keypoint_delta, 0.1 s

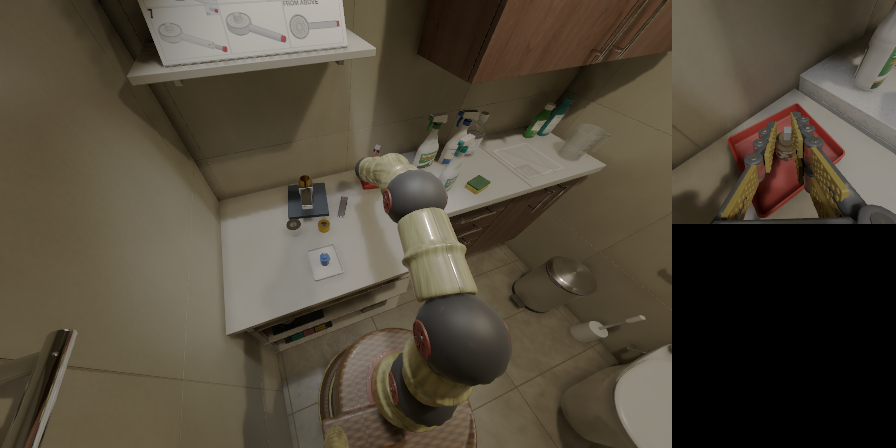R 193 673 858, 30 57 76, 93 0 -37, 20. Base. Camera 756, 0 79 61, 100 0 0

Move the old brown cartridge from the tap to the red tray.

R499481499488501506514501495 B500500500
